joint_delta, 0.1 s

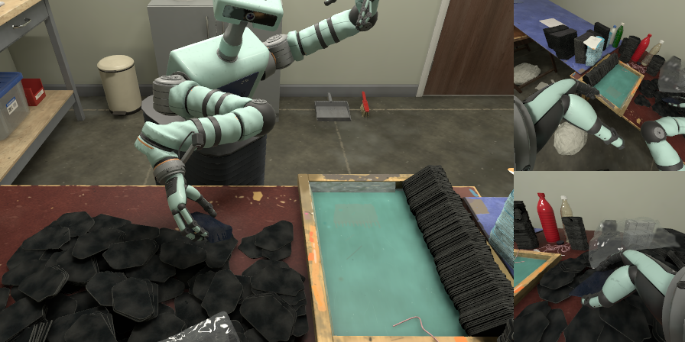R joints 123 8 93 116 -5 -109 12, 623 -461 115, 62 35 -71, 56 -83 8, 50, tips 13 8 105, 17 70 105, 3 72 106. L joints 134 67 -35 93 -117 122 -118, 508 97 382, -11 -79 -61, -92 -14 36, 81, tips 13 10 103, 18 -89 104, 3 -89 105. Torso joints 38. Camera 1084 -772 679, -56 55 -62, 70 71 0

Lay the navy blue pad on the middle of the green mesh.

R499494498496498506504498t500502500i500499500m500499499 L499500500500500500500500
